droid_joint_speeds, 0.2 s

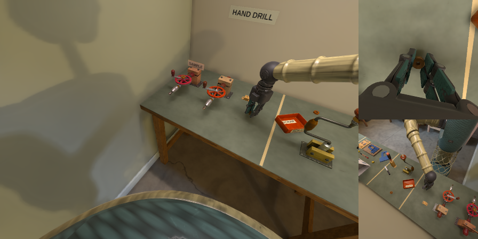R joints 115 18 48 88 -62 -60 -93, 815 -35 828, 0 0 -100, -56 -83 0, 22. Torso joints 541. Base. Camera 120 36 1389, 60 32 -73, 47 -88 0

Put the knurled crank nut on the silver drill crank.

[0.01, -0.16, 0.26, -0.15, 0.05, -0.23, -0.32, 1.00, 0.000, 0.000, 0.000, 0.00]
